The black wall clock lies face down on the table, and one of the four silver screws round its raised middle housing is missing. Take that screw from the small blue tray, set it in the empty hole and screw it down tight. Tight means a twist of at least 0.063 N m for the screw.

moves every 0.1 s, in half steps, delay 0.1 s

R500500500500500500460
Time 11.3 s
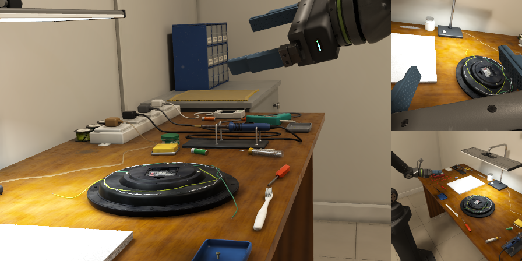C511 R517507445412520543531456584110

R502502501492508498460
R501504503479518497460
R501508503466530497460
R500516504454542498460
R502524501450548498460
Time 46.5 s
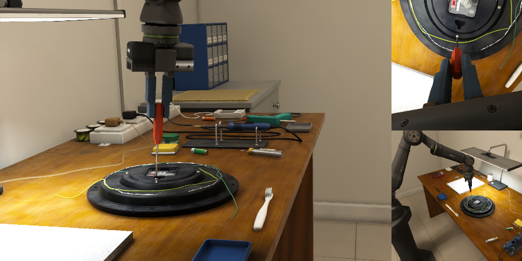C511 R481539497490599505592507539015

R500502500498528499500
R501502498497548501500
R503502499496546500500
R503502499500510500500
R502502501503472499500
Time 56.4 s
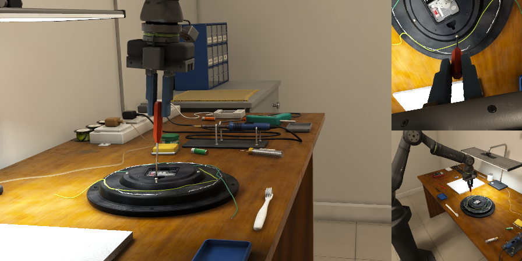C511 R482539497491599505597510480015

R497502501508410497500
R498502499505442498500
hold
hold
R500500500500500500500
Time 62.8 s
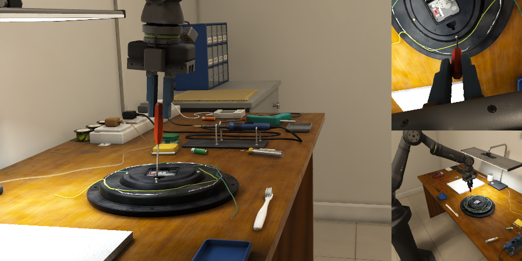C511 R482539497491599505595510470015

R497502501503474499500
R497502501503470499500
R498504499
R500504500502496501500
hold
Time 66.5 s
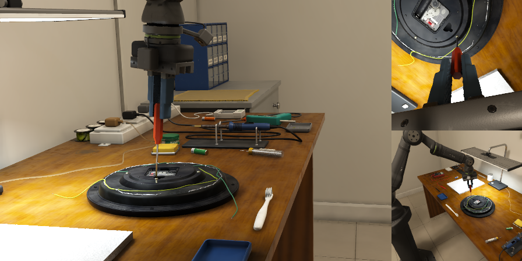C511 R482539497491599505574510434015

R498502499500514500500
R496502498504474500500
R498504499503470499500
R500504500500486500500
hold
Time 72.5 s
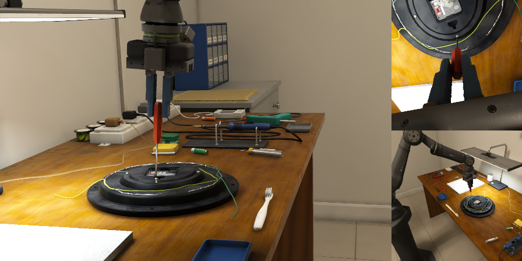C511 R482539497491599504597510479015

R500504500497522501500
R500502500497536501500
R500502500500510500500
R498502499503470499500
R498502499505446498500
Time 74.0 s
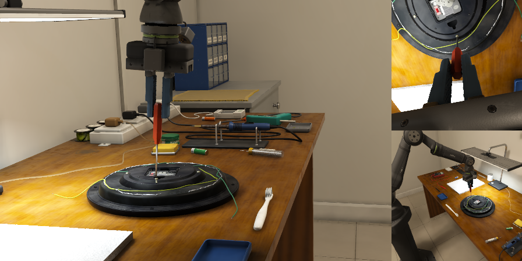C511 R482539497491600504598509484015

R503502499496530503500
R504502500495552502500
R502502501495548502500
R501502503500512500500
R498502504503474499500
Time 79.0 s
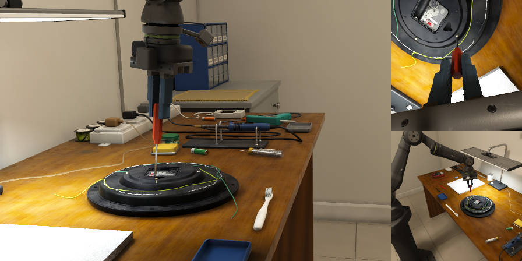C511 R482539496491599504574510433015

R500498500
R500494500501494498500
R500494500504462497500
R499496502508426497500
R498500504508408497500
R497500501509404495500
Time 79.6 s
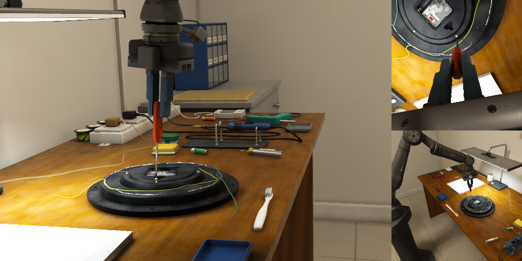C511 R482539497491599505589510455015

R497502501509402495500
R496502498508410497500
R498502499505442498500
R500500500503476499500
hold
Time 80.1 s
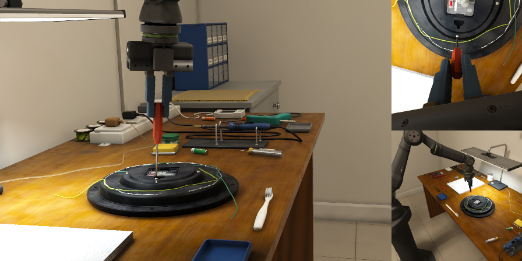C511 R481539497491599505595507529015

hold
R498502499
R498504499500504500500
R498504499497522501500
R500502500496536503500
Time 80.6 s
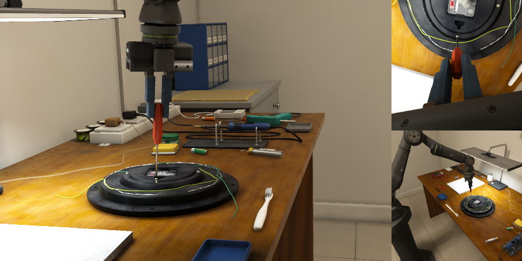C511 R481539497491599505595507530015

R500502500499510502500
R500502500503470499500
R499502502504446497500
R497502501504450497500
R498502499503488499500
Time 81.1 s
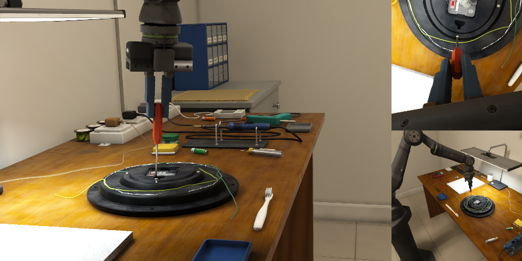C511 R481539497491599504593507536015

R501502498499530502500
R503502499496554503500
R502502501495550502500
R502502501497514501500
R502502501501470498500
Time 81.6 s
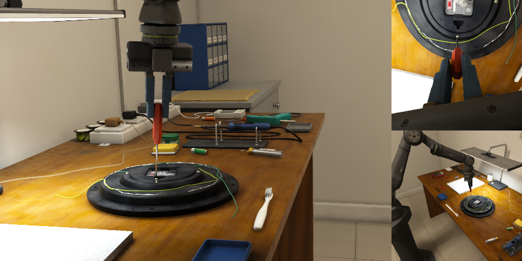C511 R481539497491599505598508518015

R500502500505446498500
R497502501506450496500
R497502501501486498500
R497502501497530501500
R501502498496554503500
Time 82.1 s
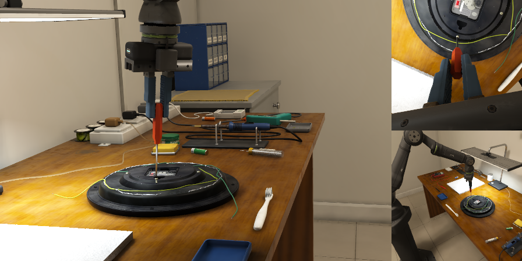C511 R481539497491600504590506544015

R501502498496552503500
R501502498499512502500
R502502501501474498500
R500504500501472498500
R499504502500488500500
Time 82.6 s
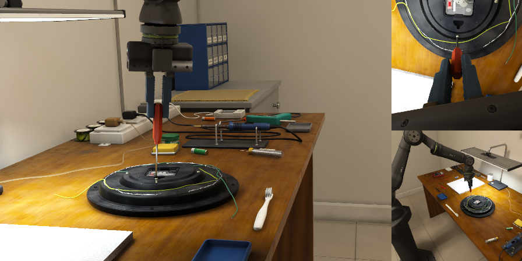C511 R481539497491599505596508526015

hold
R500504500
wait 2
R500498500
R500494500500504500500
R500494500497528501500
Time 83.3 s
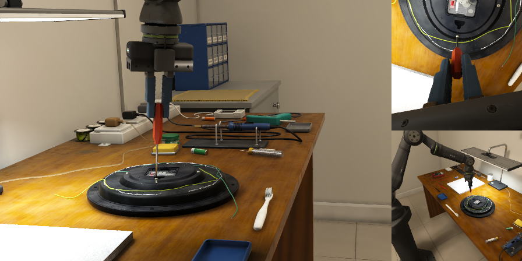C511 R481539497491599504595508531015

R500500500495550502500
R502502501497540501500
R502502501500518500500
R500500500500504500500
hold
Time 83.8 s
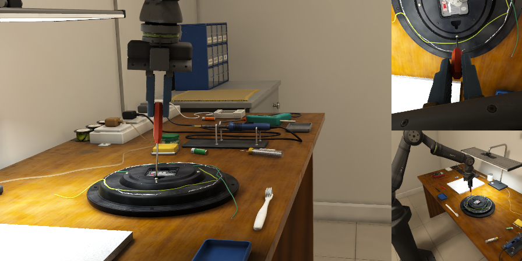C511 R482539497491599505599509506015

hold
R500502500
R500504500500504500500
R500504500497522501500
R500502500496536503500
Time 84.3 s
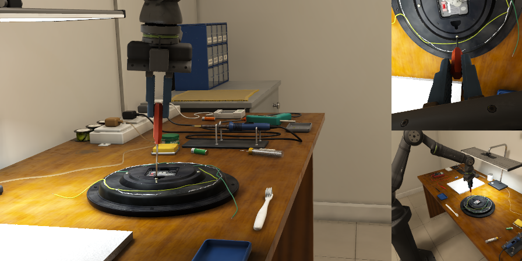C511 R482539497491599505600509502015

R500502500499510502500
R498502499503470499500
R498502499505446498500
R499502497505450498500
R501502498501488498500
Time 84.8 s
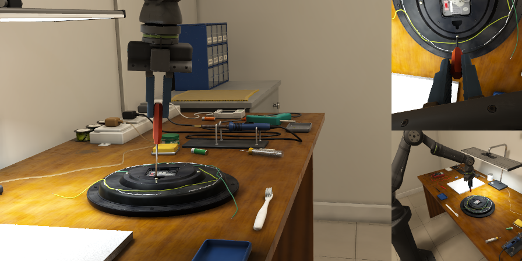C511 R481539497491599505598509515015

R503502499496530500500
R502502501495554502500
R502502501495552502500
R499502502498512499500
R497502501503470499500
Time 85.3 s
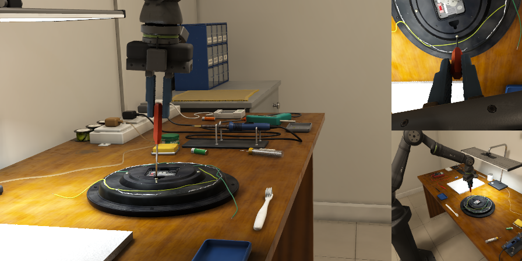C511 R482539497491599505599509489015

R497502501505446498500
R496502498505448498500
R499502497502486501500
R503502499497528501500
R504502502495552502500
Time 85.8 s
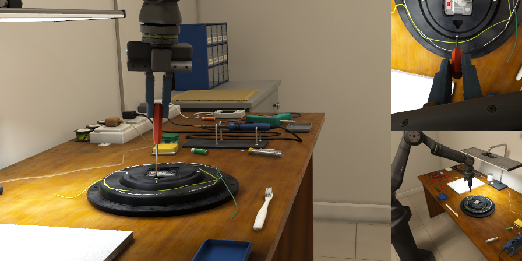C511 R481539496491599505598508515015

R503502504495550502500
R501502503500514500500
R499502502503474499500
R497502501504468497500
R498504499503486499500
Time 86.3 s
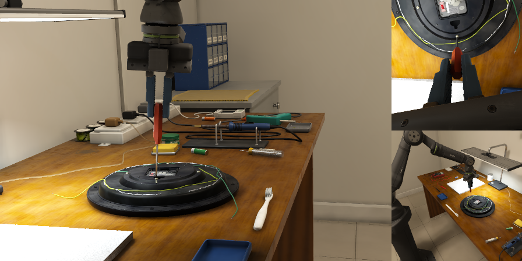C511 R482539497491599504600509502015

hold
hold
R500504500
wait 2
R500498500
R500494500500504500500
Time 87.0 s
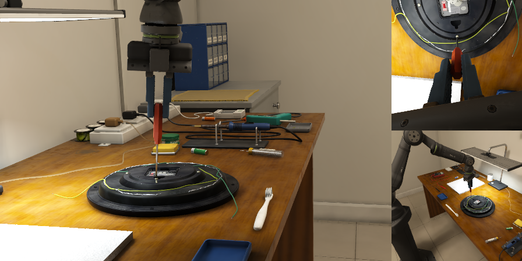C511 R482539497491599505599509505015

R500494500497528501500
R500498500495554502500
R500502500494568504500
R502502501494568504500
R503500499496544503500
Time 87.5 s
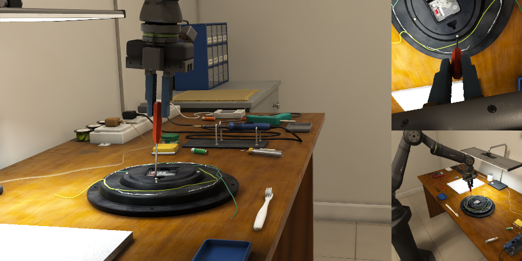C511 R482539497491599505594510467015

hold
R500500500500502500500
hold
R500502500
R500504500
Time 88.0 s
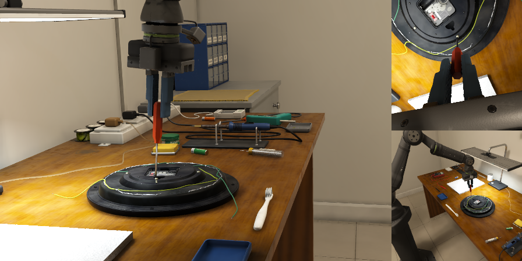C511 R482539497491599505589510455015

R500506500500504500500
R500504500497524501500
R501502498497538501500
R501502498500510500500
R500502500503470499500
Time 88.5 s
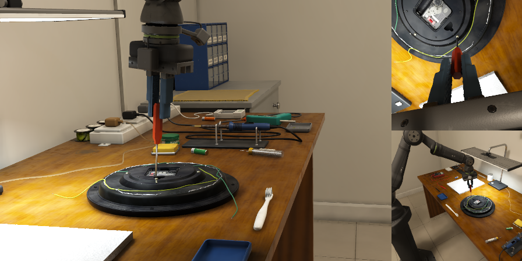C511 R482539497491599505580510441015

R499502502504446497500
R499502502504450497500
R500502500501488498500
R502502501497530501500
R500502500495554502500
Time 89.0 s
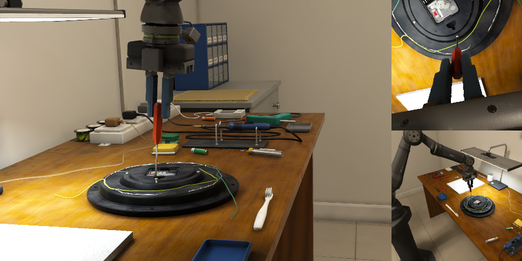C511 R482539497491599505593510464015

R500502500495552502500
R499502497500512500500
R499502497503470499500
R500502500505446498500
R502502501504448497500
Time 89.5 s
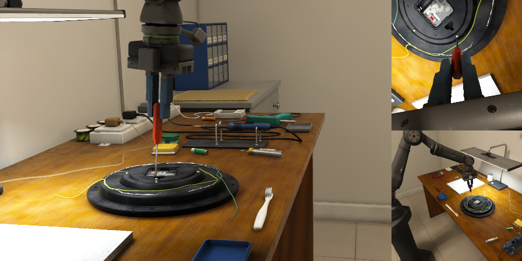C511 R482539497491599505588510455015

R502502501501488498500
R501502503497530501500
R499502502495552502500
R499502502496552503500
R496502498500514500500
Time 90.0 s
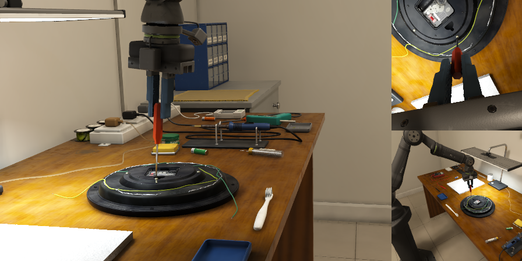C511 R482539497491600504584510446015

R496502498503474499500
R498504499503470499500
hold
R502504501
hold
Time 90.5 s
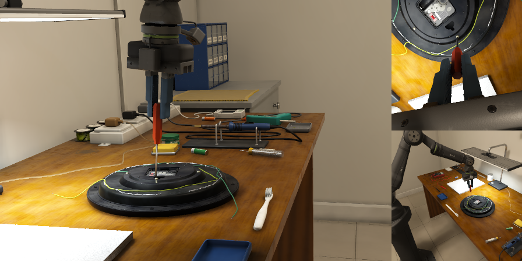C511 R482539497491599505588510454015

hold
hold
R500498500
R500494500500492500500
R498494499504460497500
R498498499506426496500
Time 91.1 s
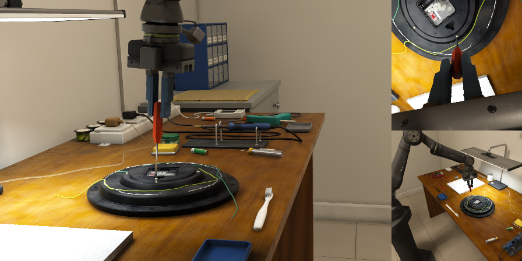C511 R482539497491599504591510459015

R496500498509408495500
R497498501511402496500
R497500501509404495500
R497502501508408497500
R498502499505442498500
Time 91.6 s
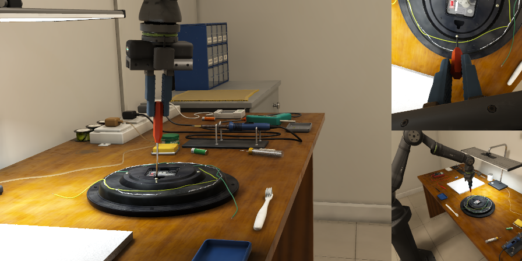C511 R481539497491600505592506539015

R500500500503478499500
R500500500
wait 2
R500502500
R501504498500504500500
R501504498497522501500
